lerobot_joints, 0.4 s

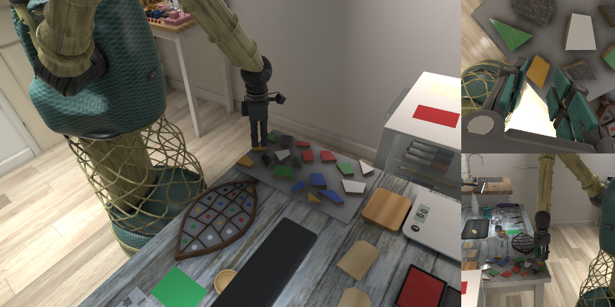R joints 138 11 25 120 -48 -33 37, 617 -82 62, 0 0 -100, 33 -94 0, 38. Torso joints 531. Camera 868 -811 668, -34 68 -65, 93 36 -10
{"j1.pos": 138.4, "j2.pos": 10.7, "j3.pos": 25.2, "j4.pos": 120.0, "j5.pos": -48.0, "j6.pos": -33.1, "j7.pos": 36.7, "grip.pos": 34, "t1.pos": 531.1}

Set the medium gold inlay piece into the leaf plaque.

{"j1.pos": 136.7, "j2.pos": 9.2, "j3.pos": 24.2, "j4.pos": 119.5, "j5.pos": -48.7, "j6.pos": -30.9, "j7.pos": 37.4, "grip.pos": 34, "t1.pos": 531.1}
